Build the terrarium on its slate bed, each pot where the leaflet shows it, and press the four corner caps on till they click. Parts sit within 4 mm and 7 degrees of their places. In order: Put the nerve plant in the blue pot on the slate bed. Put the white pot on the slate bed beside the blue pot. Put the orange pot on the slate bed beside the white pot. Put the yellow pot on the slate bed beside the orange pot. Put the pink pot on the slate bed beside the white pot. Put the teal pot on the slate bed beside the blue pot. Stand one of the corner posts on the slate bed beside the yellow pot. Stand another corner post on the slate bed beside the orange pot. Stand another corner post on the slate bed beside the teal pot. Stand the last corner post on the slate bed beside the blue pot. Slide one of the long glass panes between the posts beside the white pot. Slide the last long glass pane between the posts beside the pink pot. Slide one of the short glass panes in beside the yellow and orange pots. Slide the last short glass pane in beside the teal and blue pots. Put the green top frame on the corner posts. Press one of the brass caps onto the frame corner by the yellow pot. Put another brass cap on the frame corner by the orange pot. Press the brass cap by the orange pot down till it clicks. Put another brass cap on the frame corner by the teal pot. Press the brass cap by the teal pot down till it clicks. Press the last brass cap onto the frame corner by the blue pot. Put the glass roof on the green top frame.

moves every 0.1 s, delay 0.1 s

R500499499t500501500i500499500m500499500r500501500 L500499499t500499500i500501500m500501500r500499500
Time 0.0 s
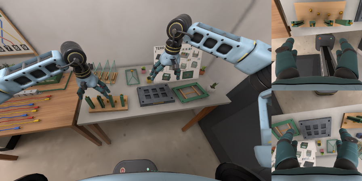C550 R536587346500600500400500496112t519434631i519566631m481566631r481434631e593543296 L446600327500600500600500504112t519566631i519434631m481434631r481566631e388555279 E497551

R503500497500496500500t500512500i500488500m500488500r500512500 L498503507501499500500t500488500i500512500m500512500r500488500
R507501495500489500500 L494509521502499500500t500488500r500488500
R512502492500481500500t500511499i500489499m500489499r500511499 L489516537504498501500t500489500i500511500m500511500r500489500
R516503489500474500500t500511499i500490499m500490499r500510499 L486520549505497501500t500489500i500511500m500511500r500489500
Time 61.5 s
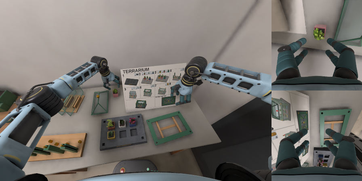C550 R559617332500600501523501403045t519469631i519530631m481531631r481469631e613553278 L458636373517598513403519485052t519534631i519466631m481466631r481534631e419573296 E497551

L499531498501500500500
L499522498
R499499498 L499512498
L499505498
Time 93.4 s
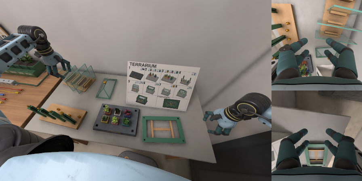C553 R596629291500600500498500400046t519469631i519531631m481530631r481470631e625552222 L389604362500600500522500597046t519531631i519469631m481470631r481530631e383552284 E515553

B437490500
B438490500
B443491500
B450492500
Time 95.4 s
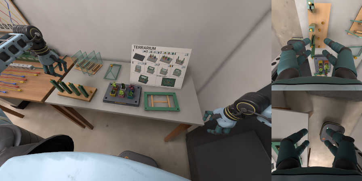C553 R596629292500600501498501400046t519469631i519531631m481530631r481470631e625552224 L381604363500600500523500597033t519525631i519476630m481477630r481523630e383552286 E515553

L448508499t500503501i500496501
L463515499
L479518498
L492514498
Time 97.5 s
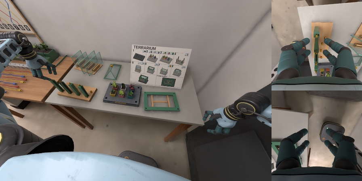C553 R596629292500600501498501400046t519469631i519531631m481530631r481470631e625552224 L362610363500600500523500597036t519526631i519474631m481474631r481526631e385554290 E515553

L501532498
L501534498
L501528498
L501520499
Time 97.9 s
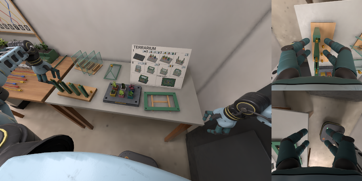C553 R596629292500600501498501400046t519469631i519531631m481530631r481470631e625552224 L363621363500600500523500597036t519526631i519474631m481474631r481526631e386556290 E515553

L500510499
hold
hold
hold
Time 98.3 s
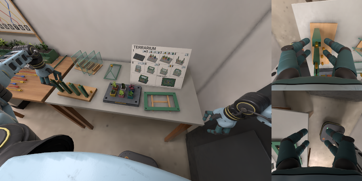C553 R596629292500600501498501400046t519469631i519531631m481530631r481470631e625552224 L362625363500600500523500597036t519526631i519474631m481474631r481526631e387558291 E515553

Lt500493500i500506500m500506500r500494500
Lt500487500i500512500m500512500r500488500
Lt500487500i500512500m500512500r500488500
Lt500496498i500506498m500506498r500494498
Lt500487494i500520491m500519492r500481492
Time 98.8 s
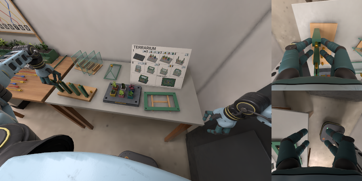C553 R596629292500600501498501400046t519469631i519531631m481530631r481470631e625552224 L362625363500600500523500597017t519515632i519483632m481484631r481516631e387558291 E515553

Lt500479489i500533482m500529483r500471483
Lt500474486i500538476m500532479r500468479
L501497499i500538475
L501494499m500525483r500475483
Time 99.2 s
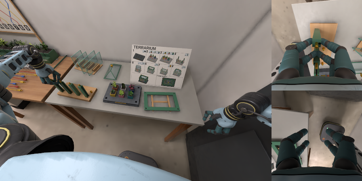C553 R596629292500600501498501400046t519469631i519531631m481530631r481470631e625552224 L362625363500600500523500597013t519514630i519485630m481495626r481505626e387558291 E515553

L501486499i500537476
L502478499t500476487
L505468500
L510462502t500476488i500536477m500524484r500476484
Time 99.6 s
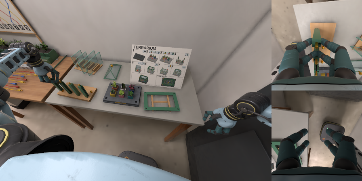C553 R596629292500600501498501400046t519469631i519531631m481530631r481470631e625552224 L362622363500600500523500597013t519514630i519485630m481495626r481505626e386557290 E515553

L524462509
L538467517500499500500
L551477523
L557487525
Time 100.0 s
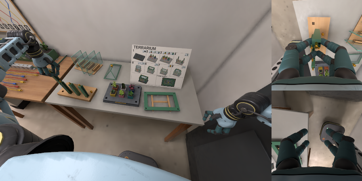C553 R596629292500600501498501400046t519469631i519531631m481530631r481470631e625552224 L371608367500600500523500597013t519514630i519485630m481495627r481505627e386554291 E515553

L560494524500499500500
L561498521500498500500e518498521
L562499516
L563500510500498499500
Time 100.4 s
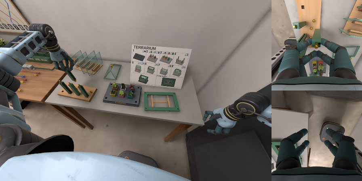C553 R596629292500600501498501400046t519469631i519531631m481530631r481470631e625552224 L392607376499600500521500598013t519514630i519485630m481495627r481505627e392554298 E515553

L564500502
L564500493500498499500
L562500483
L558500473500498500500
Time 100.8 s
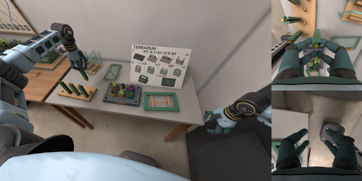C553 R596629292500600501498501400046t519469631i519531631m481530631r481470631e625552224 L414607376500600500519500598013t519514630i519485630m481495627r481505627e395554302 E515553

L553500464
L549501457500499499500
L546502453500499499500
L544503452499498499500
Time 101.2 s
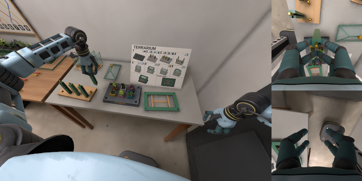C553 R596629292500600501498501400046t519469631i519531631m481530631r481470631e625552224 L433607365499600501518499598013t519514630i519485630m481495627r481505627e393554299 E515553

L543508453
L540513456
L528519468499499499500t500477489m500523485r500477485
L515521481
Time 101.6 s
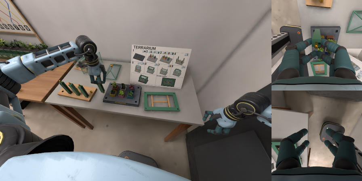C553 R596630292500600501498501400046t519469631i519531631m481530631r481470631e625552224 L448611349499600501516499599013t519514630i519485630m481495627r481505627e391556297 E515553

L505517492
L501509496
L500503498
Lt500478489i500536478
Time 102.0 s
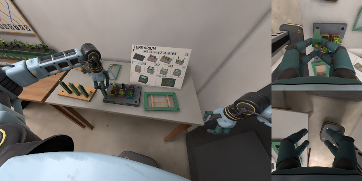C553 R596629292500600501498501400046t519469631i519531631m481530631r481470631e625552224 L450616346500600500515500599013t519514630i519485630m481495627r481505627e391557297 E515553

L500500499i500535478m500522485r500478485
hold
Lm500522486r500478486
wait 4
L499499499
hold
hold
hold
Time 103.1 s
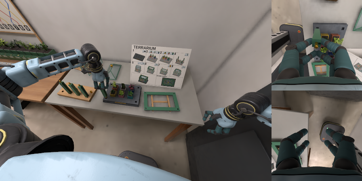C553 R596629292500600501498501400046t519469631i519531631m481530631r481470631e625552224 L450617346500600500515500599013t519514630i519485630m481495627r481505627e391557297 E515553

L498501500500498500500
L497503502500495500500
L497506502e502499502
L499508501e502500502
L500508499e502501502
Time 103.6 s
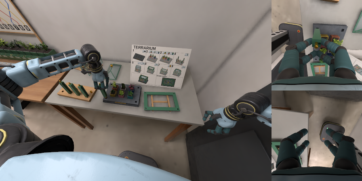C553 R596630292500600501498501400046t519469631i519531631m481530631r481470631e625552224 L449618347500600500511500599013t519514630i519485630m481495627r481505627e391558297 E515553

L500509498e501502501
L500509499e502502502
L501509500
L501509500
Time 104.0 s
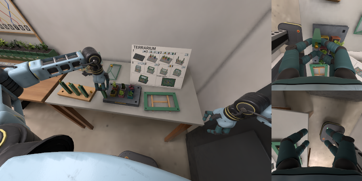C553 R596630292500600501498501400046t519469631i519531631m481530631r481470631e625552224 L450621347500600500511500599013t519514630i519485630m481495627r481505627e391558297 E515553

L501508500
hold
hold
hold
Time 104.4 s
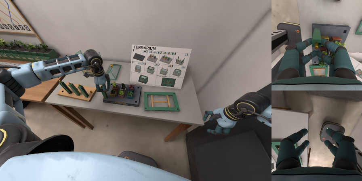C553 R596629292500600501498501400046t519469631i519531631m481530631r481470631e625552224 L450624347500600500511500599013t519514630i519485630m481495627r481505627e392559298 E515553

L499501499t500489496i500520491m500512494r500488494
Lt500501500i500501500m500501500r500501500
Lt500502500i500498500m500498500r500502500
Lt500503500i500496500m500496500r500504500
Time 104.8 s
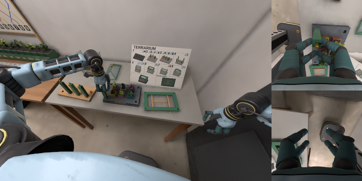C553 R596630292500600501498501400046t519469631i519531631m481530631r481470631e625552224 L450624347500600500511500599015t519515630i519484631m481494627r481506627e392559298 E515553

Lt500509500i500490500m500487501r500512501
Lt500511500i500490500m500485503r500514503
Lt500507500i500494500m500487503r500513503
Lm500491502r500509502
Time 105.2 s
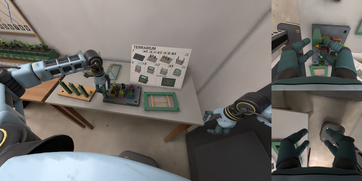C553 R596629292500600501498501400046t519469631i519531631m481530631r481470631e625552224 L450624347500600500511500599035t519526630i519475631m481482629r481518629e392559298 E515553

L500492499
L500480499m500497501r500503501
L499467500t500500501r500502501
L497459500
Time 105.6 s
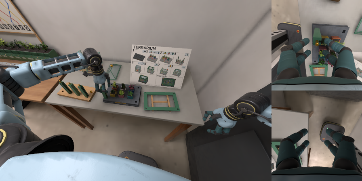C553 R596630292500600501498501400046t519469631i519531631m481530631r481470631e625552224 L450621347500600500511500599037t519526631i519474631m481475631r481525631e392558298 E515553

L485460501m500499500r500501500
L466466504500501500500
L448476507500502500500
L438485509500503500500
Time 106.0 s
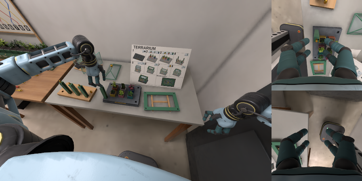C553 R596630292500600501498501400046t519469631i519531631m481530631r481470631e625552224 L443607348500600500511500599037t519527631i519474631m481474631r481526631e389555295 E515553

L434491509500504500500
L434494509500504501500
L434495509500503501500
L434495510500503501500
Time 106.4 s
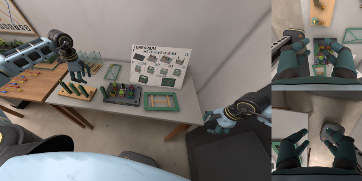C553 R596629292500600501498501400046t519469631i519531631m481530631r481470631e625552224 L420604352501600500516500599037t519527631i519474631m481474631r481526631e383553286 E515553

L434495510500503501500
L434496510500503501500
L435500509500503501500
L435505509501503501500
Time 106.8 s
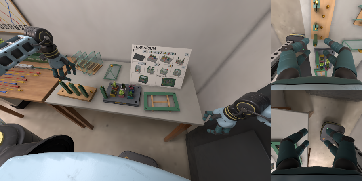C553 R596629292500600501498501400046t519469631i519531631m481530631r481470631e625552224 L397603356501600499520500598037t519526631i519474631m481474631r481526631e380552282 E515553

L446512507
L464519504501502501500
L482519502
L494513501
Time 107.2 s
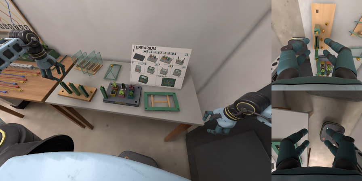C553 R596629292500600501498501400046t519469631i519531631m481530631r481470631e625552224 L380607359501600500522500597037t519526631i519474631m481474631r481526631e381552282 E515553

L499506500
hold
hold
L500500499
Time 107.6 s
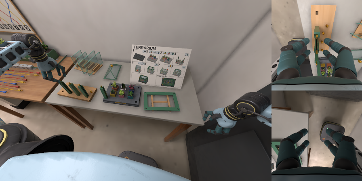C553 R596629292500600501498501400046t519469631i519531631m481530631r481470631e625552224 L379610359500600500523500597037t519526631i519474631m481474631r481526631e381553282 E515553

hold
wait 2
L500511499500500501500
L500523499
L500533499
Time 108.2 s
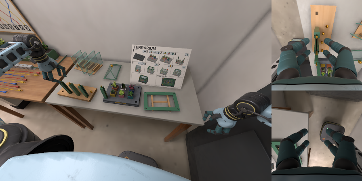C553 R596629292500600501498501400046t519469631i519531631m481530631r481470631e625552224 L379612359500600500523500597037t519526631i519474631m481474631r481526631e381553282 E515553

L500535499
L500528499
L501520498
L501510498
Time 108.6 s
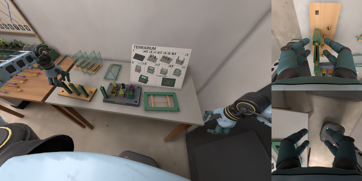C553 R596629292500600501498501400046t519469631i519531631m481530631r481470631e625552224 L379624359500600500523500597037t519526631i519474631m481474631r481526631e382555283 E515553

hold
hold
hold
Lt500493500i500505500m500506500r500494500
Lt500487500i500512500m500512500r500488500
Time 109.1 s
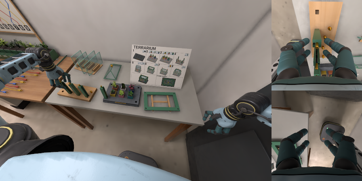C553 R596629292500600501498501400046t519469631i519531631m481530631r481470631e625552224 L379626359500600500523500597037t519526631i519474631m481474631r481526631e382556284 E515553

Lt500487499m500512500r500488500
Lt500494499i500507500m500505500r500495500
Lt500499500i500499500m500505500r500495500
Lt500489495i500517493m500515493r500485493
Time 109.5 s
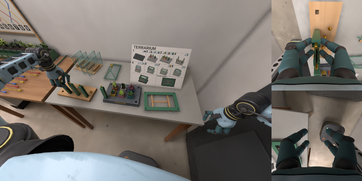C553 R596629292500600501498501400046t519469631i519531631m481530631r481470631e625552224 L379625359500600500523500597017t519515631i519482632m481485631r481515631e382556284 E515553

Lt500479490i500531484m500528484r500472484
Lt500476487i500536478m500530480r500470480
Lt500478489i500533481m500522486r500478486
L500498499t500480490i500532482m500520488r500480488
L500495499
L501486499m500519488r500481488
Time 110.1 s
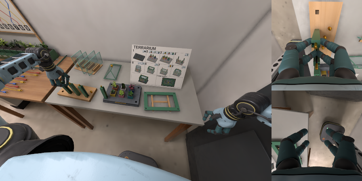C553 R596629292500600501498501400046t519469631i519531631m481530631r481470631e625552224 L379626359500600500523500597013t519513630i519484631m481495627r481505627e382556284 E515553

L501477499i500531483
L504467501
L509461504
L522462514500499500500e507495515
